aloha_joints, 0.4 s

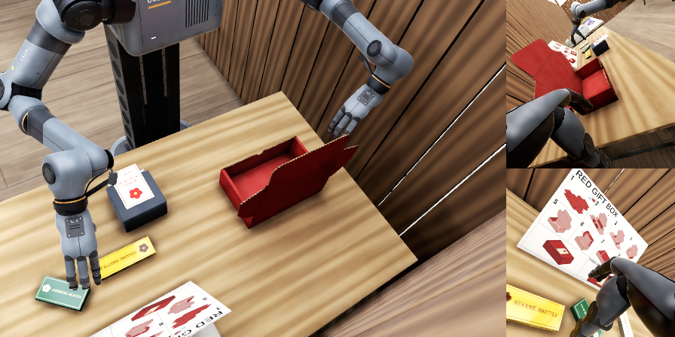R joints -10 41 4 121 17 -72 31, 504 -443 125, 8 -12 -99, 95 -30 11, 95, tips 16 -10 123, 28 99 126, 6 104 124, -18 104 121. L joints 13 62 -5 104 96 -84 -57, 503 336 135, -1 1 -100, -21 98 1, 87, tips 17 5 124, 28 -98 125, 6 -99 124, -17 -99 121. Torso joints 657. Base. Camera 891 -428 1055, -36 40 -84, 56 81 14
[0.225, 1.088, -0.095, 1.808, 1.681, -1.465, -0.995, 0.91, 0.017, 0.005, 0.124, 0.028, -0.098, 0.125, 0.006, -0.099, 0.124, -0.017, -0.099, 0.121, -0.171, 0.721, 0.074, 2.115, 0.295, -1.251, 0.549, 0.99, 0.016, -0.010, 0.123, 0.028, 0.099, 0.126, 0.006, 0.104, 0.124, -0.018, 0.104, 0.121, 0.657, 0.000, 0.000, 0.000]

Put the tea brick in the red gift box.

[0.226, 1.088, -0.096, 1.808, 1.680, -1.465, -0.995, 0.91, 0.017, 0.005, 0.123, 0.029, -0.098, 0.125, 0.006, -0.100, 0.124, -0.017, -0.099, 0.121, -0.101, 0.682, 0.130, 1.954, 0.189, -1.306, 0.704, 1.00, 0.017, -0.010, 0.123, 0.028, 0.103, 0.124, 0.006, 0.105, 0.124, -0.017, 0.104, 0.121, 0.657, 0.000, 0.000, 0.000]
